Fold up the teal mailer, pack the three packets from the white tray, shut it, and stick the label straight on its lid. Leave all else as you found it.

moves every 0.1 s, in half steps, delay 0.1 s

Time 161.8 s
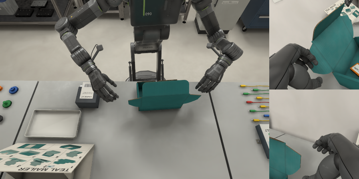C559 R479665344565574484516466407073t515503624i521591626m504590625r488591622l472592608e403652440 L587675359457587475542544579030t515476624i521431625m504431626r488431622l472429609e632682455

L539464483527458538500
R502498502 L539466485527458538500
L539466485527458536500
L533470488522464533500
L522480493513478519500
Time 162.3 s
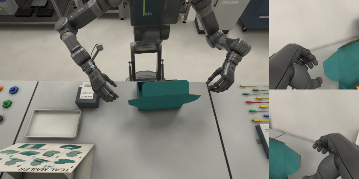C559 R479665345565574484516466407073t515503624i521591626m504590625r488591622l472592608e403652440 L596667355440576475499530595030t515476624i521431625m504431626r488431622l472429609e631683453

L508492497505492508500
hold
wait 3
R500498502
R500496506
hold
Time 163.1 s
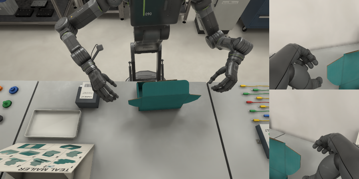C559 R479665345565574484516466407073t515503624i521591626m504590625r488591622l472592608e403651440 L597666354438574474494528596030t515476624i521431625m504431626r488431622l472429609e631683453

hold
R500498502
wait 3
Lt500505501i499493502m500505497r500502499
Lt500517502i497480502m501518483r501516490l502508498
Lt500529500i495473500m502524465r502526473l505523487
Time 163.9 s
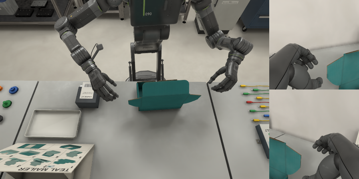C559 R479665345565574484516466407073t515503624i521591626m504590625r488591622l472592608e403651441 L597666354438574474494528596036t514482625i520422627m504439620r488437619l473431608e631683453

Lt501530498i495472497m502517457r502525455l507532465
Lm501505472r502511460l504521458
Lm500501488r501503478l501507471
Lt500503499m500500495r500500494l500500488
Lr500500498
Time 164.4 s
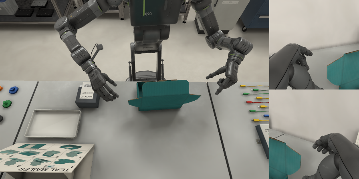C559 R479665345565574484516466407073t515503624i521591626m504590625r488591622l472592608e403651441 L597666354438574474494528596071t515512623i515395624m506456577r490461570l479462564e631683453

Lr500499496l500499496
Lm500500499
Lr500500498
Ri500501500m500499500
Rt500496500i498505500m500486497r500493499l500498501
Rt500491500i496510499m501463479r500467488l503478502
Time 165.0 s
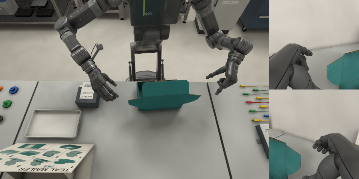C559 R479665345565574484516466407073t515503624i521591626m504589625r488591622l472592608e403651441 L597666354438574474494528596072t515512623i515395624m506456574r490460566l479461560e631683453

Rt500487499i495512498m502459461r502452464l506453488
Rt500489499i496509498m502472459r503462450l507450461
Ri498505499r502484464l503474452
Rl500495467
Rm500500494r500500497l499502487
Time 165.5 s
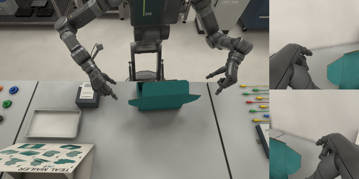C559 R479665345565574484516466407072t515488623i515606624m506544579r490540572l479537566e403651441 L597666354438574474494528596072t515512623i515395624m506456574r490460566l479461560e631683453

Rm500500496r500500495l500501496
Rr500501495
hold
hold
hold
hold
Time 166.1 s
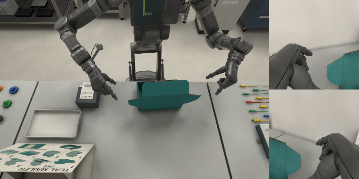C559 R479665345565574484516466407072t515488623i515606624m506543574r490541566l478539559e403651441 L597666354438574474494528596072t515512623i515395624m506456574r490460566l479461560e631683453

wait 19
R523512484516514493500t500506502i500498501 L483510481513488507500t500494502i500506502
R544524469531530486500t500512502i500493502 L465522462523474516500t500488502i500513502
R555532460535536484500t500515501i500489501 L457528455527472518500t500485501i500516501
R552528464531532488500t500511500i500488501 L461526463521476515500t500489500i500511500
R541524477520522493500t500508499i500489500 L468522478513486507500t500492499i500509499
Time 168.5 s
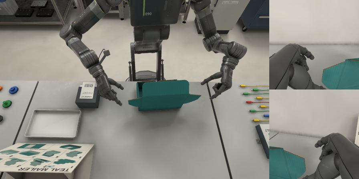C559 R488670339569571486494486401051t515503625i515594625m506543574r490541566l478539559e412660432 L589670347435571475477512597049t515497625i515411626m506456574r490460566l479461560e624685446

R532518492510512495500t500510500i500488500 L475518492506492504500t500490500i500512500
R522514500t500514500i500489500 L484512499t500487500i500512500
R518512503t500512500i500489500 L486510501t500488500i500512500
R516512503t500510500i500488500 L486512499t500490500i500512500
R514512501t500508500i500488500 L486514499t500491500i500510500
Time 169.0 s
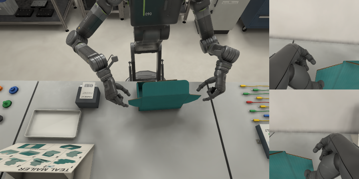C559 R494674337569570486489491401025t515519625i515576626m506543574r490541566l478539559e417665429 L585674345434571475473509596024t515481625i515429625m506456574r490460566l479461560e620687445

R516512501t500509500i500489500 L486512499t500491500i500505500
R516512501t500503500i500494500 L486510501t500497499i500505499
R510506503502500500500t500504500i500496500 Lt501485496i502518495m500500498r500499498l500500498
Rt500503499i500495499 L496502502t500497500i500501500m500501500r500499500l501500500
Rt501511497i501488497m500500498r500500498l501500498 L500498502t500489498i501508498m500500499r500500499l500500499
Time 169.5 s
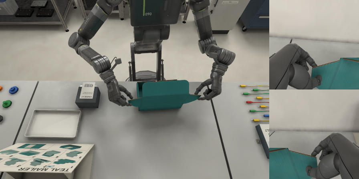C559 R496677337570571486489492401012t515527624i515564626m506543574r490541566l478539559e419667428 L582677344434571475473509596002t516467623i516444623m506457573r490460565l479461559e618688446

R500498502t500502499i500498499m500501500r500499500l501500500 Lt499504501i498491502m500500501r500500501l500500501
Rt500499501i500504501m500500501
Ri499507502m500500501r500500501 Lt500506502
Rl500500501 Li500497501
L502496502
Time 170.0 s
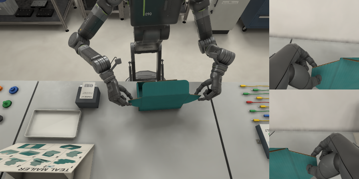C559 R496677337570571486489492401010t515529625i515564626m506544574r490540566l479539559e419667428 L582677344434571475473509596010t515471625i515436625m506456574r490460566l479461560e618688446

hold
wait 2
Rt500506500i501494500 Lt500493500i500506500
hold
Rt500506500i501493500 Lt500493500i501506500
Rt500505500i500493500 Lt500494500i501506500
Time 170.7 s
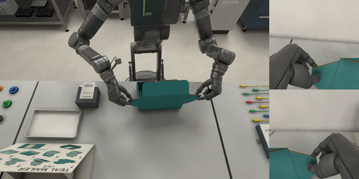C559 R496677337570571486489492401001t515535625i516558626m506544574r490540566l479539560e419667428 L582677344434571475473509596001t515465625i516441626m506456574r490460566l479461560e618688446

Rt500505500i500494500 Lt500495500i501506500
Rt500505500i501494499 Lt500494499i501506499
R503498508498508500500t500502500i501496499 L500498506500492502500t500497499i500503499
R503498518498524498500t500506498i501492498m500500499r500500499l500500499 L497498516498478504500t500493497i501507497m500500498r500500498l500500498e467524522
R504498526498536496500t501511496i502488496m500500497r500500497l500500497 L494498524496464506500t501488495i502512495m500500497r500500497
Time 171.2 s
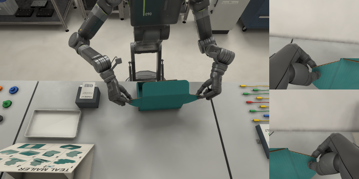C559 R497677338569570481482491402000t515538625i517553626m506544574r490540566l479539559e419669430 L582677345435570471467508594000t515461625i516446626m506456574r490460566l479461559e616689447

R504496530498540494500t501514494i502485494l501500497 L492496529496460506500t501487495i502513495m500500497l501500497
R506496530498542494500m500500497r500500497 L492496527496458506500t502488496m500500497r500500497
R510498529495542492500t502513495i502488495m500500497r500500497l501501498 L488498527494458506500m500500497r500500497l501499498e452524535
R514500531493542490500m500500497r500500497l501500498 L484500529493460509500m500500497l500500498e471518542
R518500535491540489500t504513496m500500497r500500497l500500498 L480500533491462509500m500500497r500500497l500500498e479514544
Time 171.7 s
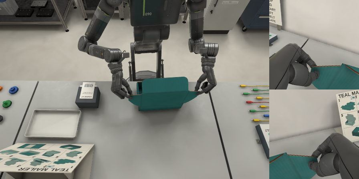C559 R497677344562565456449491414000t513539624i516552626m506544569r490540561l479540555e430682437 L581676351446565447436509576000t513459624i516446626m506456569r491460561l479460556e604696457

R525500538489538489500i502487495m500500497r500500497l500500498 L472500536489462511500e473514544
R531502542487538487500 L464502537487462511500t504491497m500500497r500500497l500499498e469514544
R535504544487538487500t505510497i503485495m500500497r500501497l500501498 L458504537485464511500e459514543
R539508545487536489500 L454508537485464509500m500500497r499499498l500499498e449514544
R541512543487534491500 L452512537485468509500e449510542
